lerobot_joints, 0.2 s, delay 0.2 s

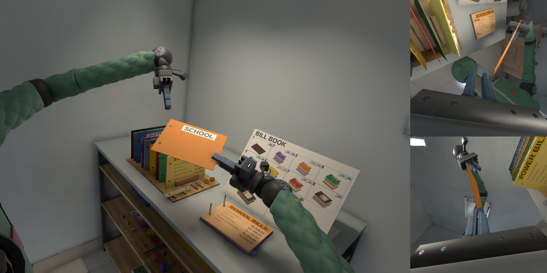R joints 63 42 -69 108 -9 44 -26, 682 38 258, -27 94 22, 35 31 -89, 1. L joints 87 63 -66 100 -50 96 18, 703 333 350, -23 -59 -78, -40 -67 63, 14. Torso joints 569. Base. Camera 139 -436 605, 67 65 -36, 72 -68 10
{"right_j1.pos": 63.0, "right_j2.pos": 41.6, "right_j3.pos": -68.5, "right_j4.pos": 107.7, "right_j5.pos": -8.7, "right_j6.pos": 44.4, "right_j7.pos": -26.2, "right_grip.pos": 1, "left_j1.pos": 86.8, "left_j2.pos": 62.8, "left_j3.pos": -66.0, "left_j4.pos": 100.4, "left_j5.pos": -50.5, "left_j6.pos": 96.1, "left_j7.pos": 17.7, "left_grip.pos": 13, "t1.pos": 569.2, "forward.pos": 0.0, "left.pos": 0.0, "turn_left.pos": 0.0}

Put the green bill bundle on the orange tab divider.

{"right_j1.pos": 63.2, "right_j2.pos": 51.4, "right_j3.pos": -72.3, "right_j4.pos": 110.0, "right_j5.pos": -7.9, "right_j6.pos": 38.3, "right_j7.pos": -20.1, "right_grip.pos": 0, "left_j1.pos": 85.8, "left_j2.pos": 68.1, "left_j3.pos": -68.1, "left_j4.pos": 101.3, "left_j5.pos": -66.3, "left_j6.pos": 93.1, "left_j7.pos": 17.9, "left_grip.pos": 13, "t1.pos": 569.0, "forward.pos": 0.0, "left.pos": 0.0, "turn_left.pos": 0.0}
